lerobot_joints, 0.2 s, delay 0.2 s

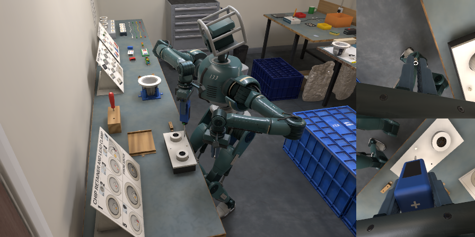R joints 123 -10 -92 74 -56 92 -45, 351 142 276, 0 -1 -100, 78 62 -1, 42. L joints 118 87 -113 131 -85 93 78, 315 342 121, 0 -1 -100, 56 -83 1, 8. Torso joints 327. Base. Camera 950 1037 971, -44 -70 -57, -85 53 0
{"right_j1.pos": 123.2, "right_j2.pos": -10.4, "right_j3.pos": -92.3, "right_j4.pos": 73.6, "right_j5.pos": -56.3, "right_j6.pos": 91.8, "right_j7.pos": -44.6, "right_grip.pos": 38, "left_j1.pos": 118.1, "left_j2.pos": 86.5, "left_j3.pos": -112.8, "left_j4.pos": 130.9, "left_j5.pos": -85.0, "left_j6.pos": 92.7, "left_j7.pos": 78.0, "left_grip.pos": 7, "t1.pos": 326.7, "forward.pos": 0.0, "left.pos": 0.0, "turn_left.pos": 0.0}

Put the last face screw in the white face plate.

{"right_j1.pos": 121.4, "right_j2.pos": -12.2, "right_j3.pos": -93.1, "right_j4.pos": 74.4, "right_j5.pos": -57.8, "right_j6.pos": 89.6, "right_j7.pos": -44.7, "right_grip.pos": 29, "left_j1.pos": 114.0, "left_j2.pos": 95.3, "left_j3.pos": -112.8, "left_j4.pos": 122.6, "left_j5.pos": -91.1, "left_j6.pos": 92.3, "left_j7.pos": 68.0, "left_grip.pos": 5, "t1.pos": 326.9, "forward.pos": 0.0, "left.pos": 0.0, "turn_left.pos": 0.0}
